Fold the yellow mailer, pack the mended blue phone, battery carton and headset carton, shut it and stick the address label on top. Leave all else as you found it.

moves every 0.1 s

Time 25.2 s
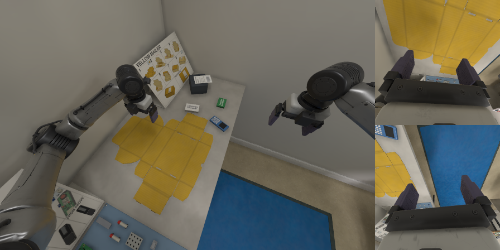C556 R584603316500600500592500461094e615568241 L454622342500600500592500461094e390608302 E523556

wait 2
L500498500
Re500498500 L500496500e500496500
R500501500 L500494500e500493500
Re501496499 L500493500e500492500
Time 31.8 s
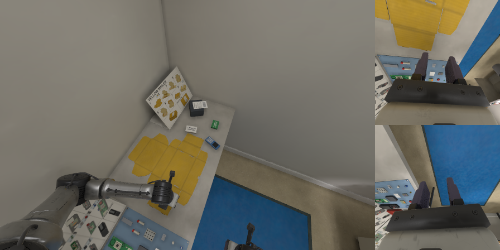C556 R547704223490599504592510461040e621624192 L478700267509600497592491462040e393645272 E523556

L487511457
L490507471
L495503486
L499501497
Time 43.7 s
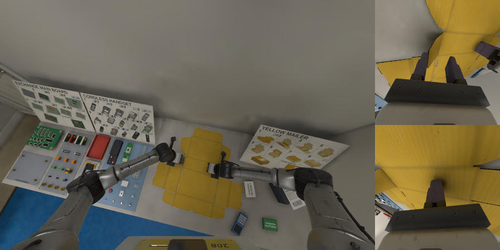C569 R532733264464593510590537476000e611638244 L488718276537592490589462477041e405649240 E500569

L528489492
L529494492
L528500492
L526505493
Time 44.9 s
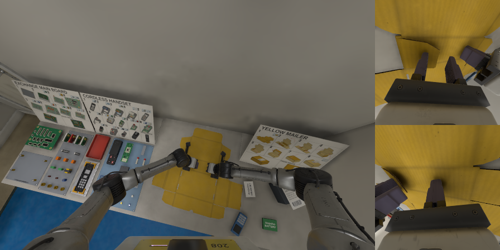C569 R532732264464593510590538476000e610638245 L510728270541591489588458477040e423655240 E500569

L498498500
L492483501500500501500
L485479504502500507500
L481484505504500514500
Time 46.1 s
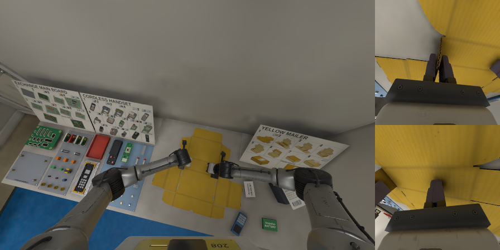C569 R532733264464593510590538476000e610638245 L494727274500600500597500475008e422653244 E500569

hold
hold
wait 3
R495496497500498500500 L494500494500498500500
R489489493500496500500 L487499487500496500500
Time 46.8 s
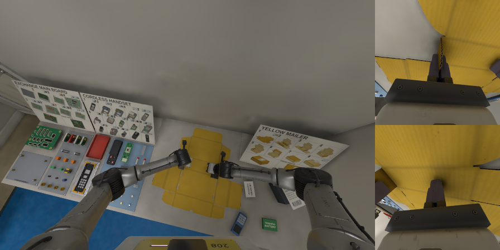C569 R532732264464593509590538477000e610638245 L493727274500600500597500476002e422654243 E500569

R481489486500493500500 L479499478500494500500e477500487
R478495482500492500500 L476501472500493500500
R477499479500492500500 L476501468500492500500
R479500476500492500500e487508500 L477500466500492500500
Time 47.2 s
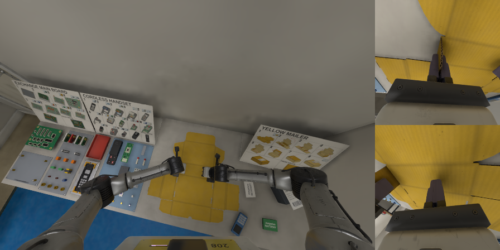C569 R524729258463593506592538486000e607639245 L484726263500600500599500486002e412654236 E500569

R480500474500492500500e488508500 L479500464500493500500
R482500476500492500500 L481500465500493500500
R486501480500494500500 L485501471500494500500
R490501485500496500500 L490501479500495500500
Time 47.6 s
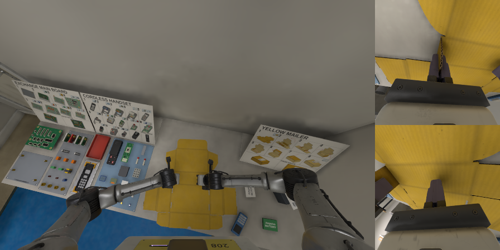C569 R516729248462593502593538496000e603643245 L476726249500600500600500496002e403653226 E500569

R495500493500497500500 L495500489
hold
L500500500
hold
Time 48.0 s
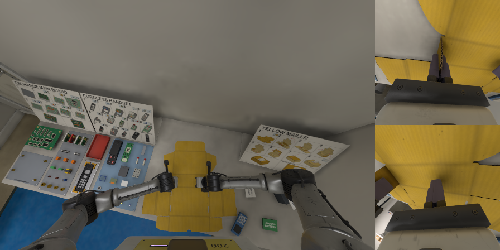C569 R515729246462593501593538499000e602643244 L475726246500600500600500498002e401653223 E500569

R500501500 L500501500500500501538
R499505500
R499509500 L500500500500500500500
R499511500
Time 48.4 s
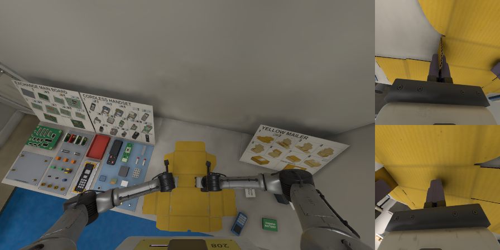C569 R515731246462593501593538499000e601644244 L475726246500600500600500498002e402653223 E500569

R499509500 L502499500500500498500
R500506500 L510493500500500492500
L520486500500500484500
L521486500499500480500e489495499
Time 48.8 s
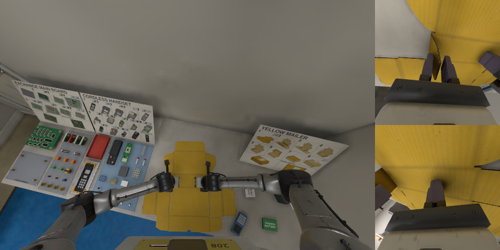C569 R514732246462592501592538499000e600645244 L480723246514599500599486498026e400653222 E500569

L520491500500500479500e489495499
L519498500500500479500
L519505499500500481500
L517512500500500488500
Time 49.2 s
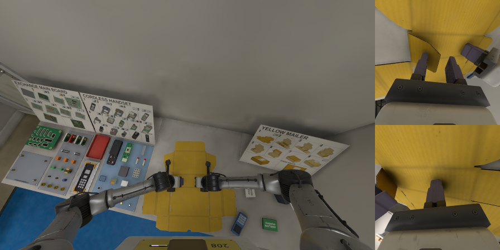C569 R514732246462593501593538499000e600645244 L488723246541591500591459498040e397651222 E500569

L514516500
L509517499
R503502500500500499540 L505515499
R516493499500500497500 L502509499
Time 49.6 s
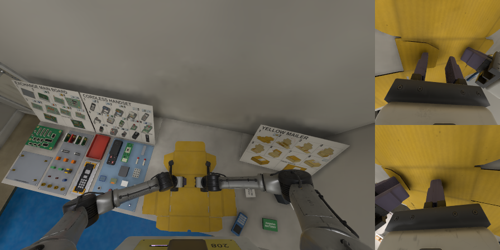C569 R515732246462593501593538499000e601645244 L492729246542591500591458498040e402654221 E500569

R533484499500500494500e525483502
R550485499500500489500e530478503
R555494500500500485500e526480501
R554504499499500484500e520486498
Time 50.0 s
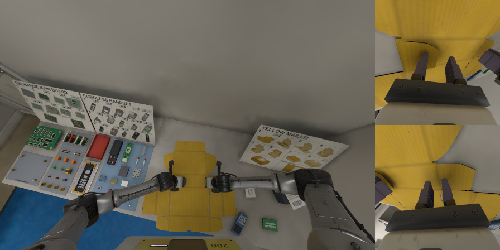C569 R534728246478598501598522499026e611637244 L492729246542591500591458498040e402654221 E500569

R548508499499500486500e515489497
R532507499500500491500e509493498
R517503499
R505501500500500498500
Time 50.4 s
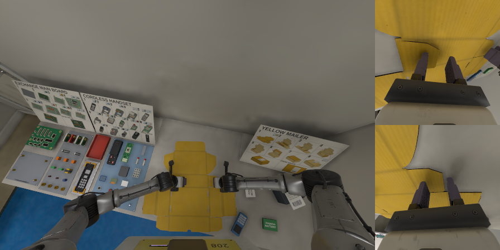C569 R546730245489599501599511498040e616634243 L492729246542591500591458498040e402654221 E500569

hold
hold
hold
R500504499
R499508499
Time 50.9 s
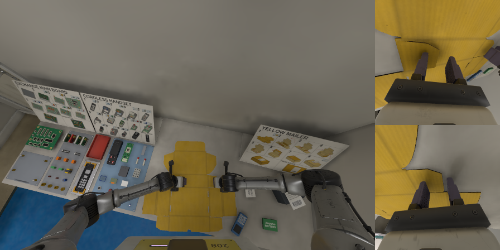C569 R546731245490599500599510498040e615635243 L492729246542591500591458498040e402654221 E500569

R498508499
R496505500
R494502501
R492501501
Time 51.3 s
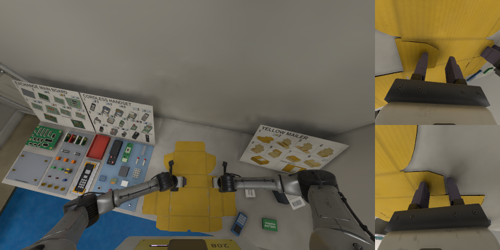C569 R545733245490600500600510499040e613636243 L491729247541591500591459498040e402654221 E500569

R492501500
R495500500500500501500
R495498500500500504500
R495494500500500506500
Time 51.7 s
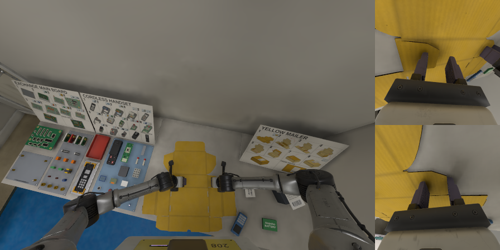C569 R543733246490599500599510498041e612637243 L491729247541591500591459498040e402654221 E500569

R495490499500500508500
R494486499500500510500
R492483500500500512500
R490480500500500514500e514488499
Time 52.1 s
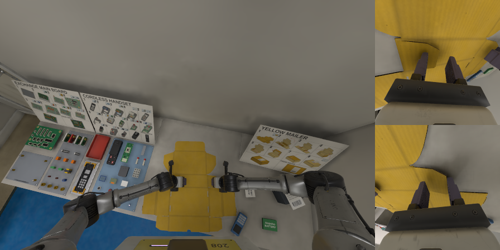C569 R543728246479598500598521498041e617633242 L491729246541591500591459498040e402654221 E500569

R486479500500500514500e512489500
R482479500500500514500e509492499
R477480500500500512500e504497499
R473484500500500510500e498501501
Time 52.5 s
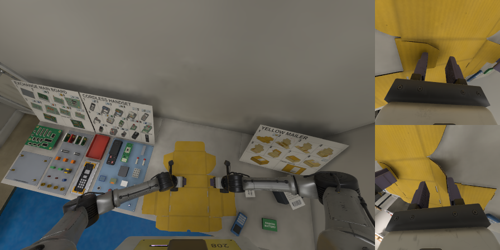C569 R538719246463593501593537498041e622629241 L491729247541591500591459498041e402654221 E500569

R470489500500500507500e492507504
R469494500e486511505
R470500500e483514505
R473506500e481515505
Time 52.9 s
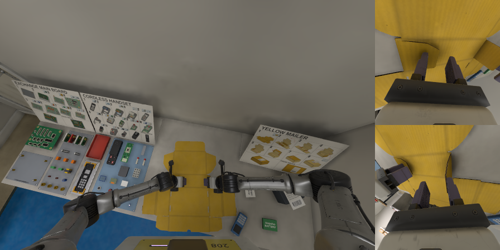C569 R527714246458591501591542498039e618632243 L491729247541591500591459498040e402654221 E500569

R477511500e481516504
R480515500e480516503
R482519499e480515501
R485520500e481513500
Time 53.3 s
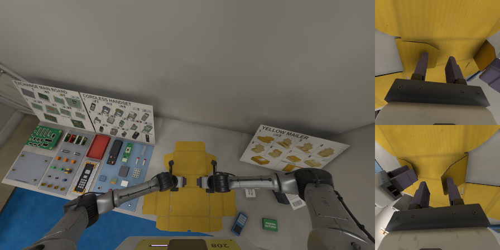C569 R518719246458591501591542498040e610638244 L491729247541591500591459498040e402654221 E500569

R490521500e484511499
R494520500e487510498 L501502499
R495518499e489508498 L498493499
R496516500e490507499 L495482499
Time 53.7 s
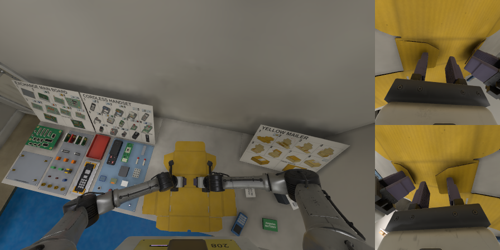C569 R515727246458591501591542498040e604642244 L491728246542591500591458498040e401653221 E500569

R497509500 L489474500500500502500
R499504500 L483474500500500506500
L478477500500500509500
L476481499501501511500
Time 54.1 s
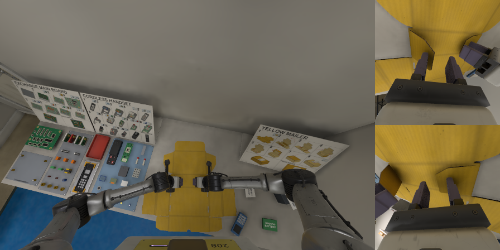C569 R514729246458591501591542498039e603643244 L485718246535594500594465498040e395650221 E500569

L482484491504505511500
L491486481507511510500
L498489475509514510500e501501497
L499491475510515510500
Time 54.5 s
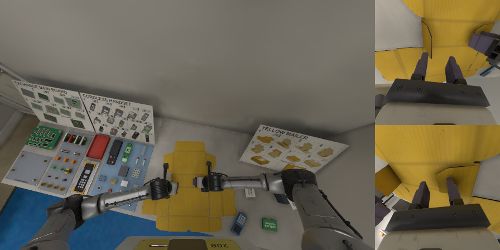C569 R514729246458591501591542498040e603643244 L480712240521598505597480483040e392649220 E500569

L498494476510515510500
L498497475510515510500
L498500475510515510500
L499501476510514509500
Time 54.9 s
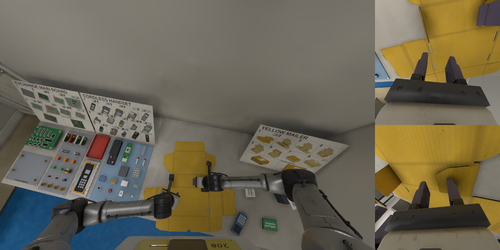C569 R514729246458591501591542498039e603643244 L480710230510598516592497461040e395651217 E500569

L499501475510514509500
L499501475510515510500e510506494
L500502476510515510500
L501502477510515510500
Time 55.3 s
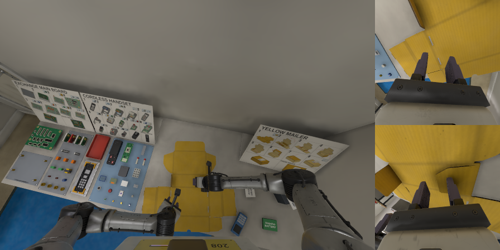C569 R514729246458591501591542498040e603643244 L480711220501596529581516444040e398653214 E500569

L501503475509514510500
L501504475509514510500
L501505475510515510500
L502505475510515509500e515507493
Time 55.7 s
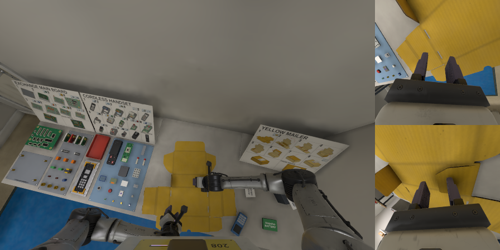C569 R514729246458591501591542498040e603643244 L480712210495590542565535432040e404656209 E500569

L502506475510514509500e517507493
L503507476510514510500
L503509475509515510500
L504510476509515510500e516506482
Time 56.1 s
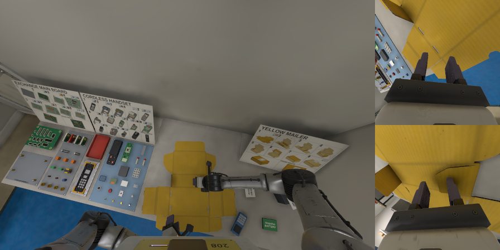C569 R514729246458591501591542498039e603643244 L482715200494583556544552427040e411659206 E500569

L504512475510515510500e515504476
L504513475510514510500e514503471
L505515475509515509500e514501471
L505516475509515509500e517502475
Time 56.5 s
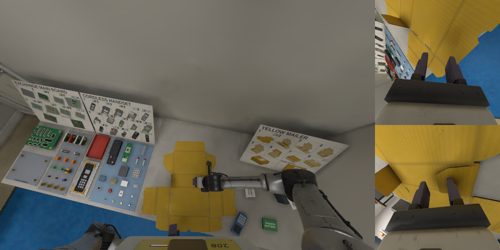C569 R514729246458591501591542498040e603643244 L484720190496573568520567429040e417660195 E500569

L505517476509514509500e518500475
L505516478508512508500e518500476
L503511485505508506500
L501506493503504503500
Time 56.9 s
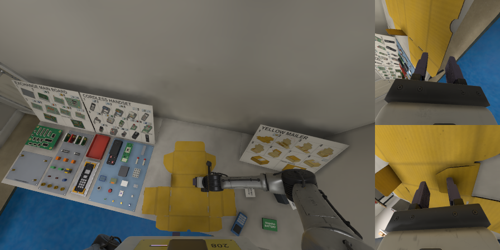C569 R514729246458591501591542498039e603643244 L486726181501565576500576435040e424660186 E500569

L500502498
hold
hold
hold
hold
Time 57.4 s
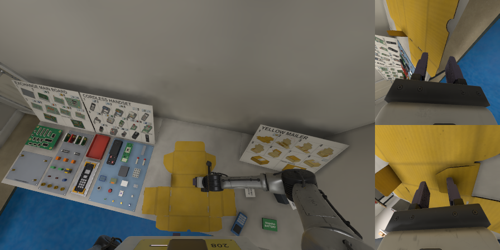C569 R514729246458591501591542498040e603643244 L486727180501564577499577436040e425660186 E500569

hold
L499509508
L499517517
L500515525500501500500
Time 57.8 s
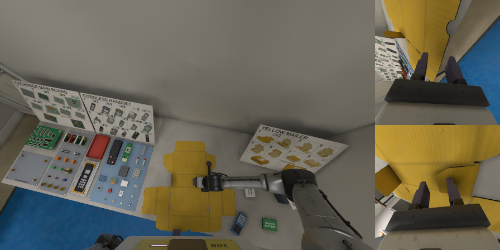C569 R514729246458591501591542498039e603643244 L486731185501564577499577436040e426661187 E500569

L500506524
L499496516
L499488506
L500481501
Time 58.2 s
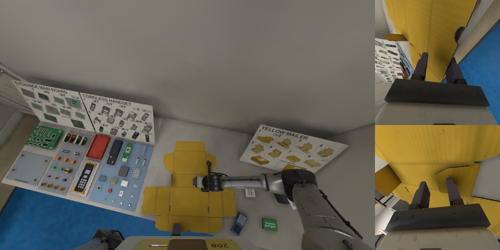C569 R514729246458591501591542498040e603643244 L486729190502564577498577436041e423661191 E500569

L500479501
L500489504
L500500507
hold
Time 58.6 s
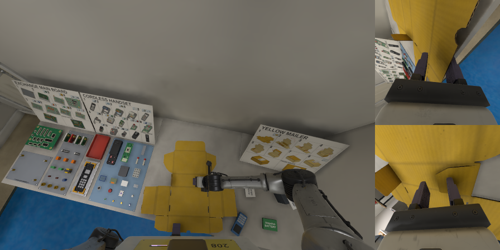C569 R514729246458591501591542498040e603643244 L486725192502564576498576436041e420661192 E500569

L500502505
Le502501504
L500501501500499500460
hold
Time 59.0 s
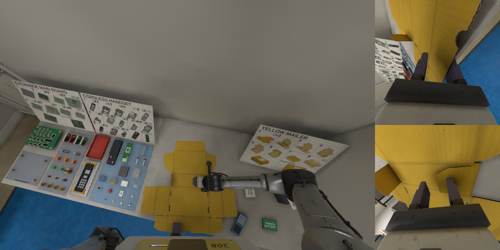C569 R514729246458591501591542498040e603643244 L486726192501564577499577436041e421661193 E500569

hold
hold
hold
hold
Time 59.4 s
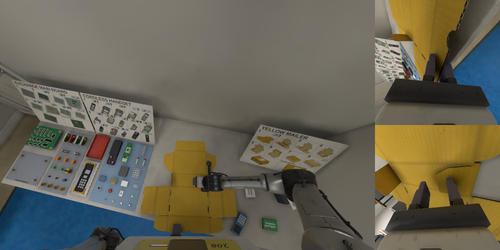C569 R514729246458591501591542498040e603643244 L486726193501564577498577436009e421661193 E500569

hold
hold
L498499497494500500500
L498498501486500500500
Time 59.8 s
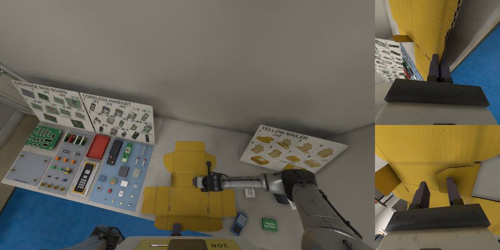C569 R514729246458591501591542498039e603643244 L486725194501566575498575434003e421661194 E500569

R501498499 L498497503480500500500
R504487499 L498496505478500500500
R509478499500500499500 L499496506478499500500e483497517
R514474500500500496500 L501496507478499500500
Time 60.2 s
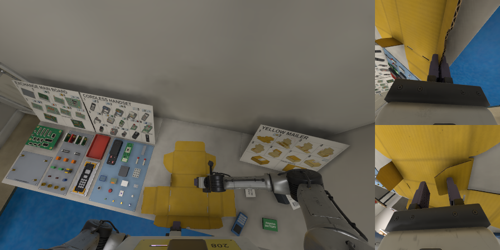C569 R517723246459591501591541498040e606641244 L486723196500585553498553415003e414659199 E500569

R519475500500500493500 L501497508478499500500
R523478499500500490500e515485506 L500498507478500500500
R525481494501496491540 L500498507478500499500
R522481486503489494540 L501498508479500499500
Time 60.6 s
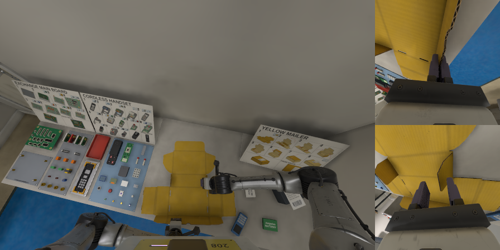C569 R526714244470595501595530502040e613635246 L486722199500597525498525403003e409658206 E500569

R520482477504483497540 L501499508479500500500
R518484474504481498540 L500500508479500500500
R517489474504480498540 L500500509479500500500e497497522
R513494473504481499536 L500501509479500500500e498497523
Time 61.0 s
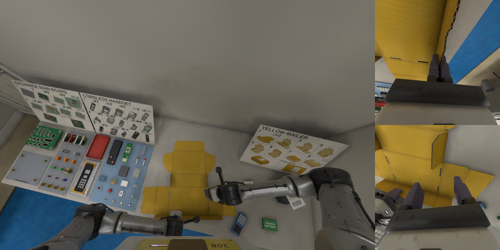C569 R533708234473596499592526530071e619630244 L486722202499600496498496400003e407657213 E500569

R512498470504481499500 L500502508478500500500
R511500467504481498500e503500495 L500502508478499500500
R511501465504481498500e502501495 L500502507479499500500
R510501465504481499500e501503493 L500503508479500500500
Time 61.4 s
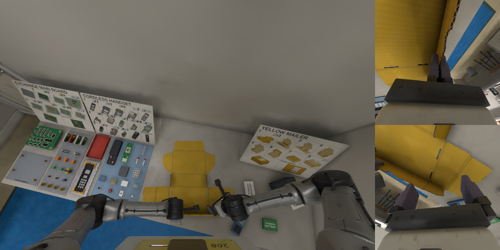C569 R538708220475597498581522555094e621629242 L486723206499594467498467406003e408656221 E500569

R510501463504481499500e501505491 L500504507479500500500
R510501462504481498500e500507488 L501504507479500500500
R509501462505481498500e502508479 L501504507479500500500
R508502462504481498500e503509475 L500505507479500500500
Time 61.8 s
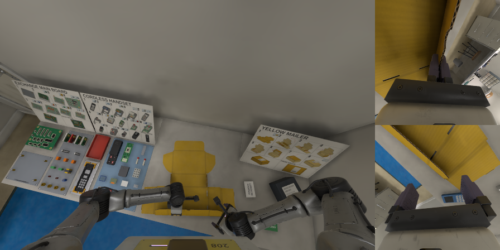C569 R542708205478598498563515576094e622632236 L486724209498580441499441420003e411656227 E500569

R507502463504481498500e503509473 L500506506479499500500
R506503465504481499500e501509475 L500506506479499500500
R505503467504481499500e501507475 L500506505479500500500
R505503469504481498500e499507477 L500507504479500500500
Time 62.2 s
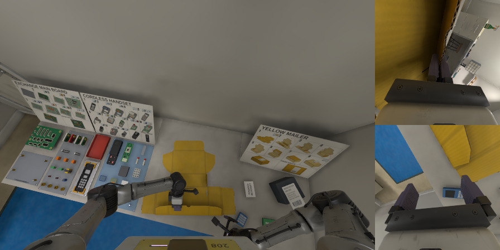C569 R544709191481598498540510591094e623636226 L486726211499560420499420440003e417658230 E500569

R503503473505481498500e499507477 L500506504483500500500
R502505476505481499500e496509483
R500512480504481499500e492511487
R498523484504481498500e487514487 L500506503
